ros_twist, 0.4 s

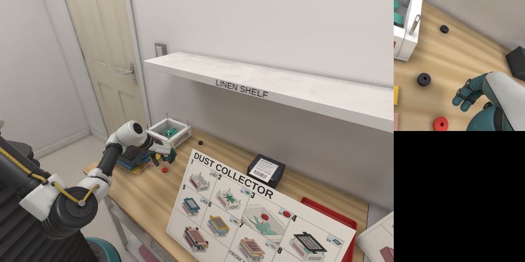R 373 -472 60, 0 -1 -100, 64 -77 0, 40, tips 15 19 124, 24 74 125, 6 74 126, -10 40 66, -22 39 59. Base. Camera -219 -768 647, 81 20 -55, 23 -97 -1

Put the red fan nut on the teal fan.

twist: {linear: {x: 0.002, y: 0.010, z: -0.081}, angular: {x: 0.00, y: 0.00, z: 0.00}}
gripper: {position: 0.033}
thumb: {thumb_x: -0.001, thumb_y: 0.017, thumb_z: -0.002}
index: {index_x: 0.000, index_y: -0.008, index_z: 0.000}
middle: {middle_x: 0.000, middle_y: -0.010, middle_z: -0.003}
ring: {ring_x: 0.000, ring_y: 0.000, ring_z: -0.003}
little: {little_x: 0.000, little_y: 0.000, little_z: 0.000}
cmd_vel: {linear: {x: 0.000, y: 0.000}, angular: {z: 0.000}}
